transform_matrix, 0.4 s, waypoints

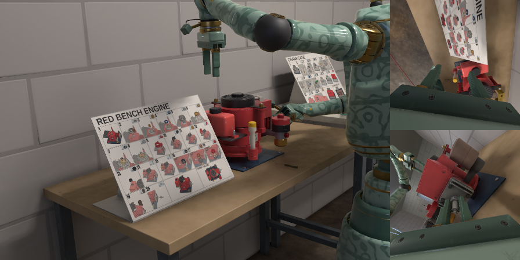R 472 -28 860, 17 99 0, 67 -11 -73, 20. L 470 403 1112, 0 0 -100, 79 -61 0, 64. Base. Camera -236 1563 1263, 54 -81 -24, -84 -55 -5
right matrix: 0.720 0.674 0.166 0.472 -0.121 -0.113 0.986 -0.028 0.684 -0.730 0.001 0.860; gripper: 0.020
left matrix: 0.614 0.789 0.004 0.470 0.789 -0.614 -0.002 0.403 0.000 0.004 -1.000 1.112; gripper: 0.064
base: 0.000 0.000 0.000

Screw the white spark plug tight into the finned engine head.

right matrix: 0.720 0.674 0.167 0.473 -0.122 -0.113 0.986 -0.024 0.684 -0.730 0.001 0.861; gripper: 0.000
left matrix: 0.614 0.789 0.003 0.470 0.789 -0.614 -0.002 0.403 0.000 0.004 -1.000 1.111
